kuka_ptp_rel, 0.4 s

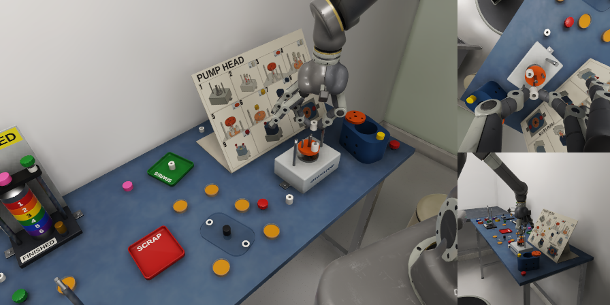R joints 37 29 29 112 -31 49 -64, 551 -100 169, 3 2 -100, 59 81 3, 13, tips 0 -19 175, 30 105 171, 0 17 177, -30 106 171. Torso joints 858. Base. Camera -13 329 703, 70 -23 -68, -37 -92 -7

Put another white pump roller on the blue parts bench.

PTP_REL {A1 8.40, A2 -0.36, A3 6.59, A4 10.70, A5 -3.85, A6 -7.35, A7 -26.48}
GRIP(0.0)
SET_index({index_x 0.0, index_y -4.1, index_z 2.4})
SET_ring({ring_x 0.0, ring_y -5.8, ring_z 2.7})
